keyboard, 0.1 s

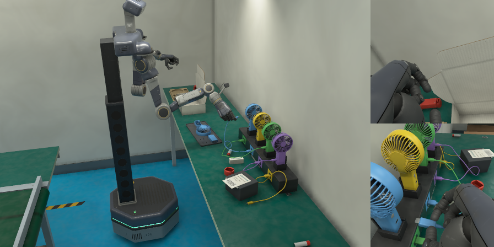R 265 874 1874, 61 79 7, 11 0 -99, 2, tips 17 35 106, 19 58 108, 6 45 63, -10 43 56, -22 41 51. L -105 746 2558, 46 88 -7, -77 36 -52, 17, tips 17 -25 106, 17 -70 108, 6 -44 74, -10 -41 66, -21 -39 60. Base. Camera 1051, -2 43 90, 100 4 0

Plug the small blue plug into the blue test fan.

R> d5 f2 w2 x2 L> x1
